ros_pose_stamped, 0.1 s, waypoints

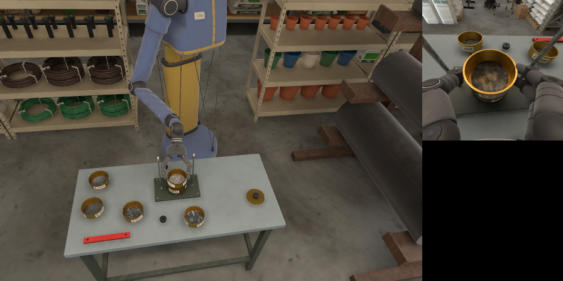R 760 -583 98, 70 -45 -55, -53 -85 1, 97, tips 0 -65 177, 15 54 178, -15 54 178. Base. Camera 1545 -1018 1345, -53 44 -73, 58 81 8
pose: {position: {x: 0.7604, y: -0.5829, z: 0.0984}, orientation: {x: 0.848, y: -0.239, z: 0.454, w: 0.135}}
gripper: {position: 0.0967}
thumb: {thumb_x: 0.0000, thumb_y: -0.0651, thumb_z: 0.1770}
index: {index_x: 0.0152, index_y: 0.0543, index_z: 0.1781}
middle: {middle_x: -0.0152, middle_y: 0.0539, middle_z: 0.1782}
base: {forward: 0.0000, left: 0.0000, turn_left: 0.000}

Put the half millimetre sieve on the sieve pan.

pose: {position: {x: 0.7615, y: -0.5850, z: 0.0901}, orientation: {x: 0.848, y: -0.237, z: 0.454, w: 0.138}}
gripper: {position: 0.0823}
thumb: {thumb_x: 0.0000, thumb_y: -0.0459, thumb_z: 0.1771}
index: {index_x: 0.0152, index_y: 0.0377, index_z: 0.1770}
middle: {middle_x: -0.0152, middle_y: 0.0384, middle_z: 0.1771}
base: {forward: -0.0001, left: 0.0007, turn_left: 0.001}
